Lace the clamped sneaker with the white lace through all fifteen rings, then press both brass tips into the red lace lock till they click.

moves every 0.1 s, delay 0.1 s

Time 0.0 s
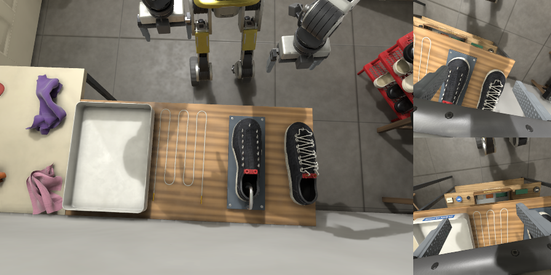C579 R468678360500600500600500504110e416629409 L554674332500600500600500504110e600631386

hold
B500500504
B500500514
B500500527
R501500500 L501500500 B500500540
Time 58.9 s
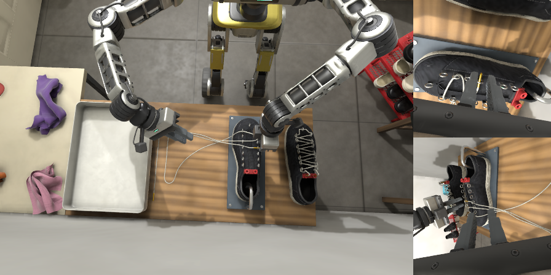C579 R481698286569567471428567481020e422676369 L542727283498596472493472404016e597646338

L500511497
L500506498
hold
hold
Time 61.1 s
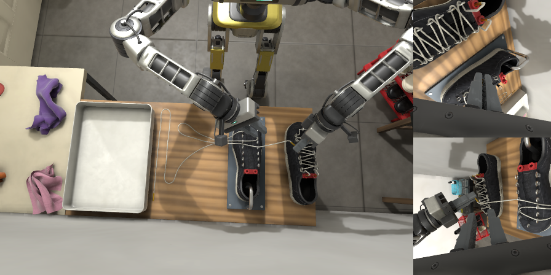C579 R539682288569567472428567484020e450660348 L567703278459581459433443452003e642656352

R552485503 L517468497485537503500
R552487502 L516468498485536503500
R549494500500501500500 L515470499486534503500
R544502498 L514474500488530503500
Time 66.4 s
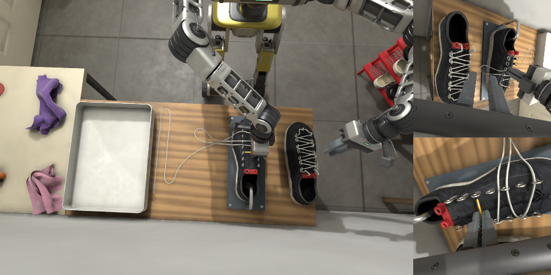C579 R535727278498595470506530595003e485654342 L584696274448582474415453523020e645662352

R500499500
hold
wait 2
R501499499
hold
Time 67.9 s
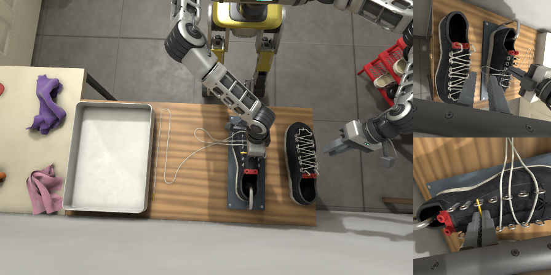C579 R530728278498595469506531595003e481654342 L584696274448582474415453523020e645662352

R497500500500500500513
hold
R500499500
hold
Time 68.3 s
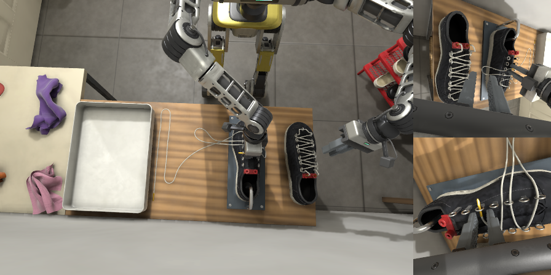C579 R530728278498595469506531595016e480654342 L584696274448582474415453523020e645662352

R501497501
R501492503
R498488504
R486491503
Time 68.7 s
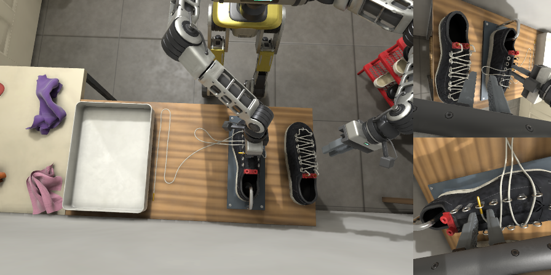C579 R529724279498595469506531595016e480652343 L584696274448582474415453523020e645662352

R476497502
R482500501
R494500500
R500500500
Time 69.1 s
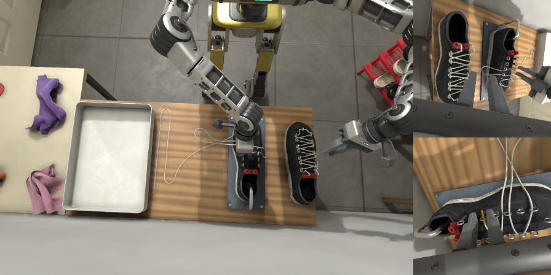C579 R523724280499595469506531595016e474650344 L584696274448582474415453523020e645663352

hold
R500501500
R499504499
R498509497
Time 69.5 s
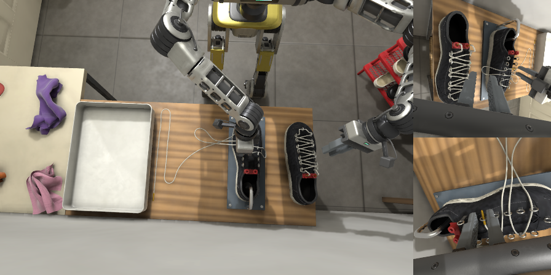C579 R523724280498595469506531595016e474650344 L584696274448582474415453523020e645662352

R499511496
R500511497
R500507498
hold
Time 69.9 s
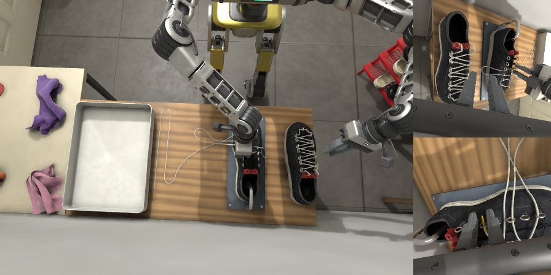C579 R522728278498595469506531595016e474653343 L584696274448582474415453523020e645662352

hold
R500500500500500500484
hold
hold
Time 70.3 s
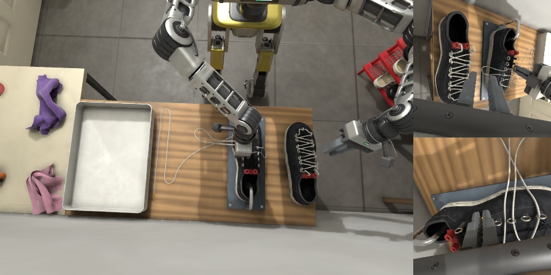C579 R522729278498595469506531595003e474653343 L584696274448582474415453523020e645662352

hold
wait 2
R490498501
R480495502
R473487502
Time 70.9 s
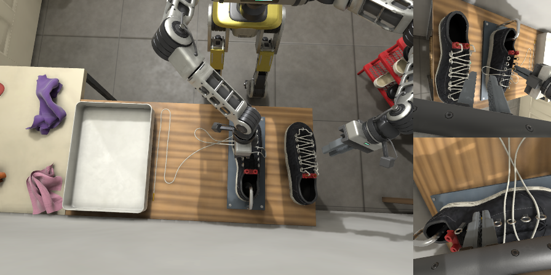C579 R519728278498595469506531595003e471652344 L584696274448582474415453523020e645663352

R469478502499500503500e480483512
R466465505494497513500
R463453508487494525500e494465522
R461445510483492531500e491469523
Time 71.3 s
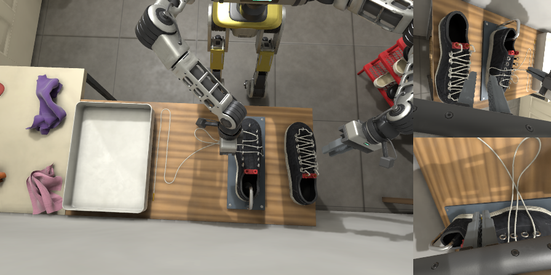C579 R505716280487592463498537593003e464641351 L584696274448582474415453523020e645663352

R460442510481491534500e486477522
R460440511481491535500e483483520
R461440511481492533500e477489519
R459441511484494524500e470491525
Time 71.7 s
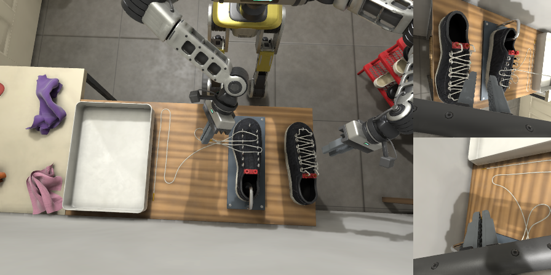C579 R488690286453562437463551578003e456633361 L584696274448581474415453523020e645662352

R456444511489497514500e460497529
R454447511493499506500e457501533
R453449511495499502500
R454449511495499501500e461510534
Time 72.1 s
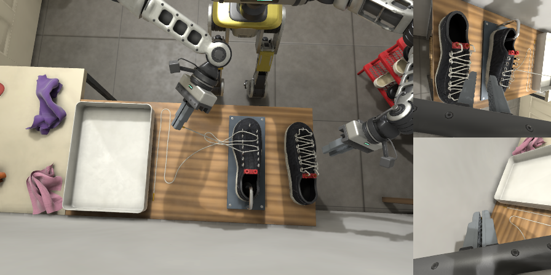C579 R468666291447543427450553568003e438632377 L584696274448582474415453523020e645662352

R454449511495500501500e465515530
R453449510495500501500e471516528
R454449510495499501500e475517524
R454449511495499501500e480515521
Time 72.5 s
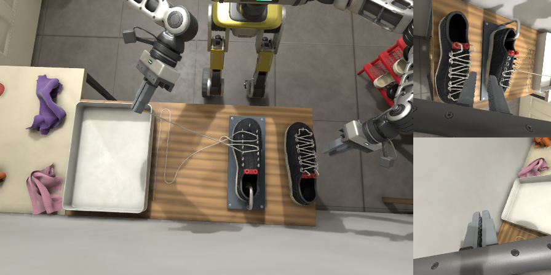C579 R448643297447537423448558563003e425639389 L584696274448582474415453523020e645662352

R453449511495499501500e485514515
R454449511495499501500e490511512
R455452510496500501500e494507507
R462458509496500501500e497504502
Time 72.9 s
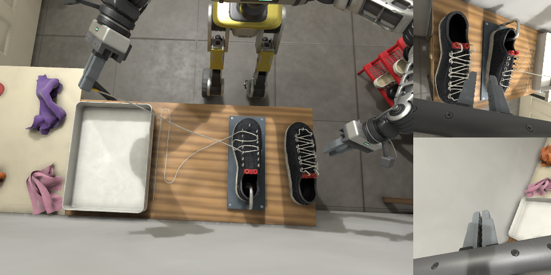C579 R428621302448531420447561558003e421644395 L584696274448582474415453523020e645663352

R469466507
R473471506
R477474506499500500500
R479476505
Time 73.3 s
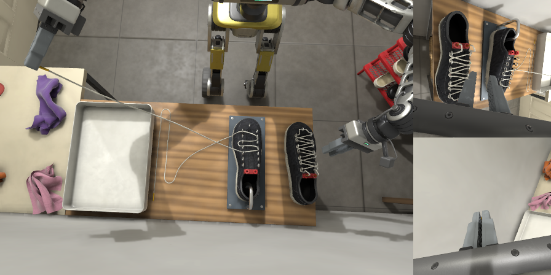C579 R414606306448529419446562557003e421642395 L584696274448582474415453523020e645663352

R483482503501499500500
R502506497507493500500
R522533492514485500500
R537554487520478500500
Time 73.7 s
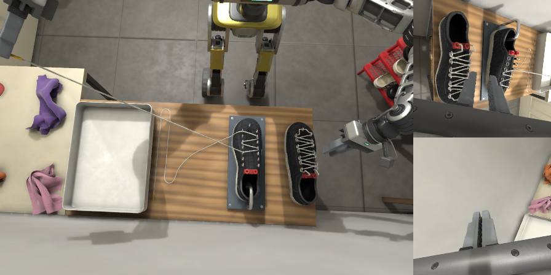C579 R412605306455535418442559556003e422642394 L584696274448582474415453523020e645663352

R545564484524474499500e496510494
R548567484525473499500e499507490
R548566485526473499500
R548567486526473499500 L500500500
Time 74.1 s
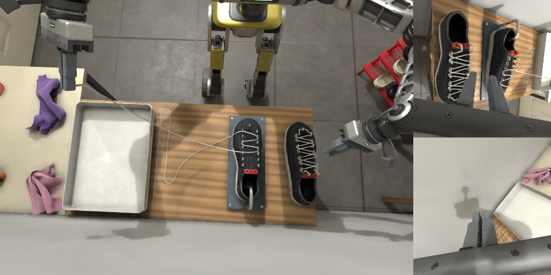C579 R431632299487564424422541548003e421646389 L584696274448582474415453523020e645662352

R548567486526473499500 L497500500
R548567487525474499500 L480500504501499500500
R549566487525474499500 L460500507
R549564488525474499500 L448500509501498501500
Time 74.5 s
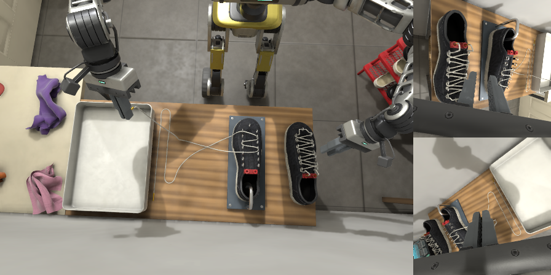C579 R452662292514589456407528526003e427649374 L578696275449582474414453522020e642661350

R551560488522475497500e534510455 L444501510501498501500e481487487
R551550488510480489500 L444501511501498501500
R548541489498488479500 L443499511501498501500
R547534490492493473500 L442499511501498501500
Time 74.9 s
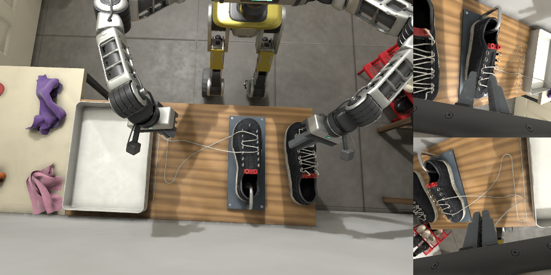C579 R475687286536592486407536500003e434658360 L554696280448582474414452518020e632656344

R549530489490494472500 L443500510501498501500
R551528488489494472500 L444501510502498501500
R550527488490495472500 L445501510502498501500
R542523490491496475500 L448505507
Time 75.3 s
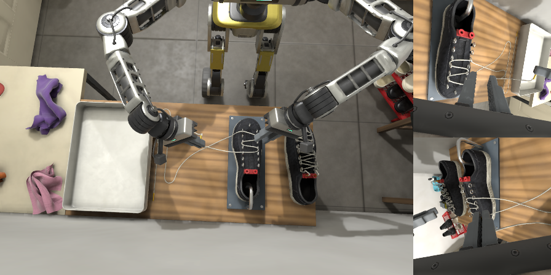C579 R497701281571567480430569484003e432676358 L528696286448582475414450514020e615652338

R532517492493497481500 L454512503500499501500e462497491
R517508495495499490500 L466519498500499501500
R505502498498500496500 L479521494
L491514495
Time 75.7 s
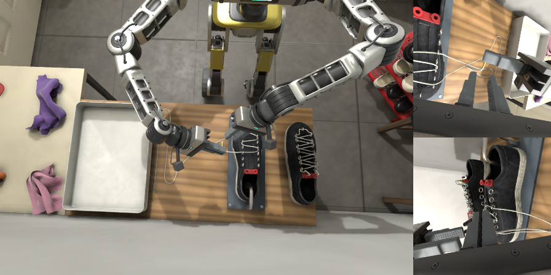C579 R508707277585547477448581474003e433685356 L510703287448582474414450513020e601653335

L498505498500500500500
L500500500
hold
hold
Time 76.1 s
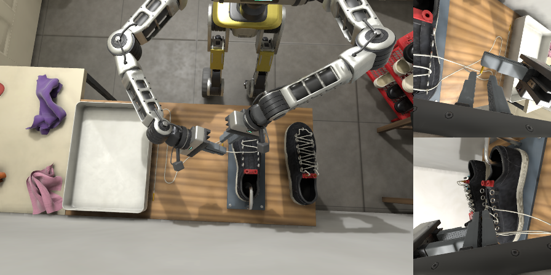C579 R508707278585547477448582474003e433685356 L509705286448582474414450513020e600654334

hold
hold
hold
hold
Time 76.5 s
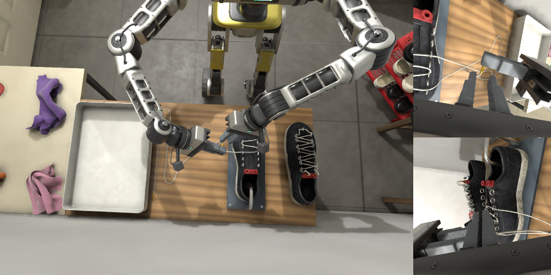C579 R508707278585547477448582474003e433685356 L509705286448582474415450513020e601654334

hold
L500501499
L497507497498503499500
L494513495496507498500
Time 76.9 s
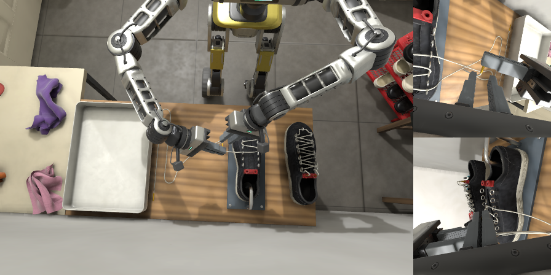C579 R508707278585547477448582474003e433685356 L509705286448582474415450513020e600655334

L494511495497505498500
L496506497
hold
hold
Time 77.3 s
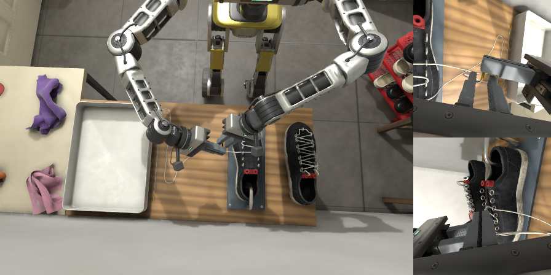C579 R508707278585547477448582474003e433685356 L506710284448582474414452520020e598657333

L500500500500500500480
hold
hold
hold
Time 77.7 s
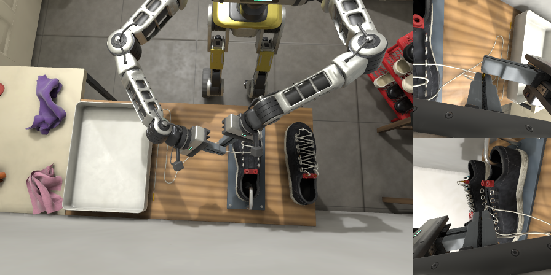C579 R508707278585547478448582474003e433685356 L506710284448582474414452520003e598657333

hold
hold
hold
R500500500500501500511
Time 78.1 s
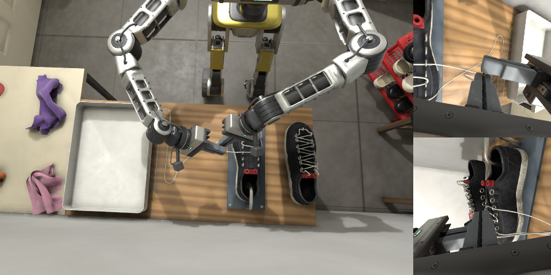C579 R508707278585547478448582474003e433685356 L506710284448582474414452520003e598657333

hold
hold
hold
R497498500500500500506
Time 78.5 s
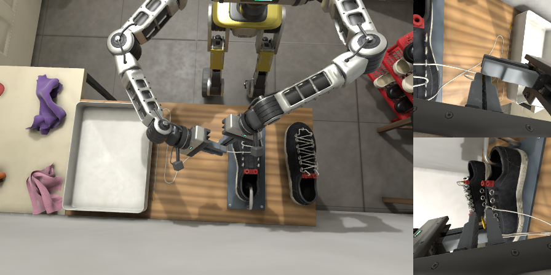C579 R508707278585547477448582475014e433685356 L507710284448582474414452520003e598657333

R480490503500500501500
R462480504500501504500e485484513 L501500500500498500500
R453476499500503510500 L502503499504485501500
R452477493500505515500 L505506498508470501500
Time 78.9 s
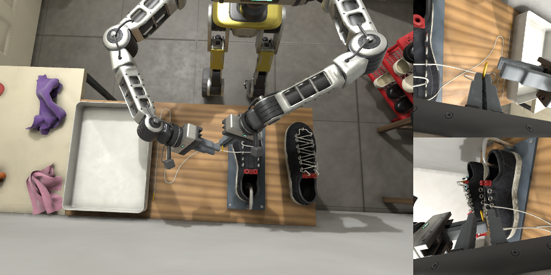C579 R497701279583551476444579476020e429679361 L507710284449582473414452516003e597655334

R459482491501505515500 L506508498510464501500
R469486493501504512500 L506507497511464501500
R484492496 L507508496511463501500
R495498498500501502500 L508508495510463501500
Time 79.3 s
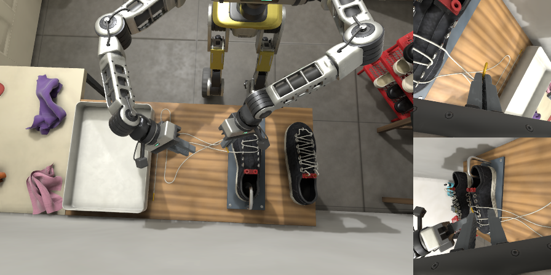C579 R481694276569566471428567481020e429671361 L509713283466586463420452463003e589648337

L507508495510463502500
L508508495510463502500
L509507495511464501500
L509507495511465501500
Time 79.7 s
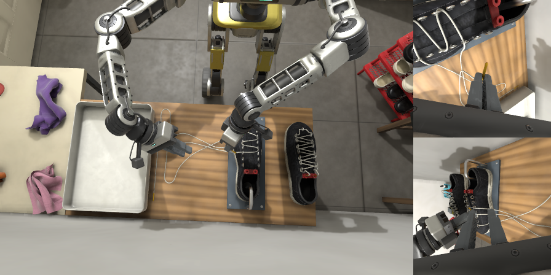C579 R480694276569567471428566481020e429671361 L513716280485592463455461420003e579649338

L512508495508470501500
L516508495506477501500
L526508496504487501500
L533508496
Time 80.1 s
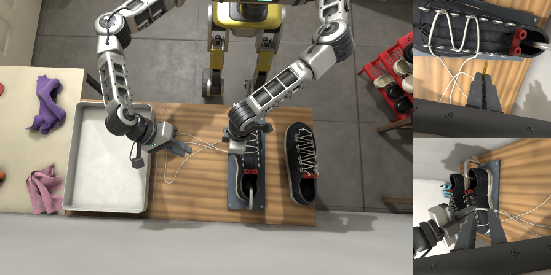C579 R480694276569567471428567481020e429671361 L519720278498596471492471405003e577652337

L527510496
L515512495
L506508492
L501501489
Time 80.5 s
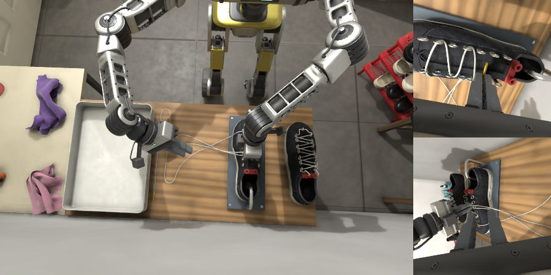C579 R480694276569567471428567481020e429671361 L529724276498596472494472404003e583653335

L500499493
hold
hold
hold
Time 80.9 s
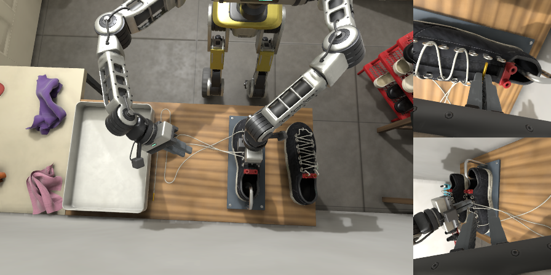C579 R480694276569567471428567481020e429671361 L529724273498596472494472404003e583654335

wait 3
L500501499
L501502499
L505503499
L510502499
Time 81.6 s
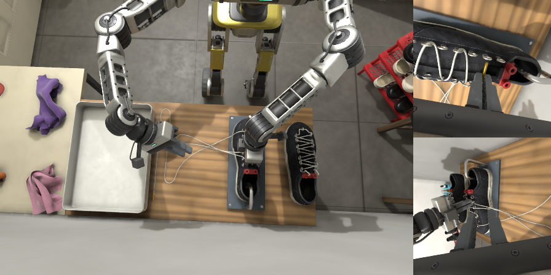C579 R480694276569567471428567481020e429671361 L529725273498596472493472404003e583654335

L512501499
L511501499
L507501499
L503501500500500499513
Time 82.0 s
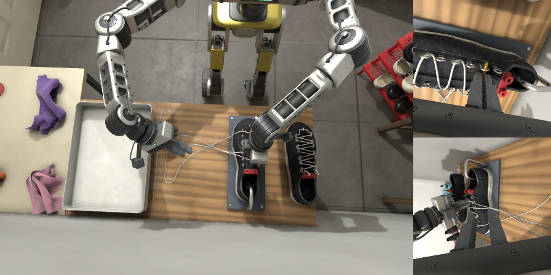C579 R480694276569567471428567481020e429671361 L534725272498596472494472404003e587653335

L501500500
L500499500
L500498500
L500497501
